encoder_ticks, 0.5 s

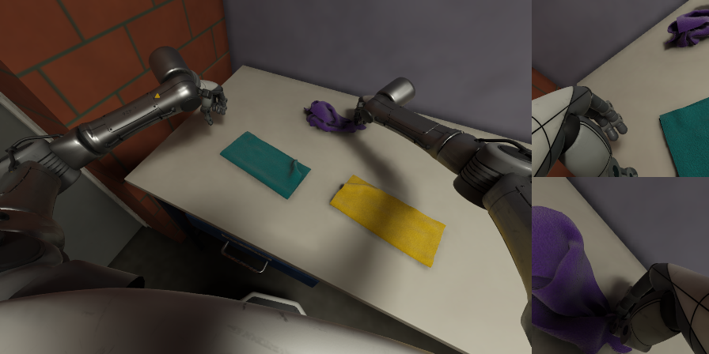R joints 62 32 -67 56 51 -43 38, 859 -199 841, 2 1 -100, 99 17 2, 0, tips 19 50 132, 22 64 137, 6 54 133, -11 55 131. L joints 36 55 -35 111 45 -74 38, 667 299 945, -3 0 -100, -98 20 3, 45, tips 14 -20 134, 25 -81 135, 7 -81 135, -11 -81 131. Torso joints 749. Base. Head 12 55. Camera 127 16 1436, 56 12 -82, 21 -98 0
2754,2408,1281,2688,2626,1556,2475,0,19,50,132,22,64,137,6,54,133,-11,55,131,2453,2670,1653,3315,2563,1210,2481,45,14,-20,134,25,-81,135,7,-81,135,-11,-81,131,749,0,0,2048,2183,2675

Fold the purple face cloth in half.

2761,2461,1309,2808,2582,1499,2535,0,22,76,119,21,41,127,6,49,131,-11,54,131,2453,2670,1653,3316,2563,1210,2482,45,14,-21,134,25,-81,135,7,-81,135,-11,-81,131,749,0,0,2048,2182,2675
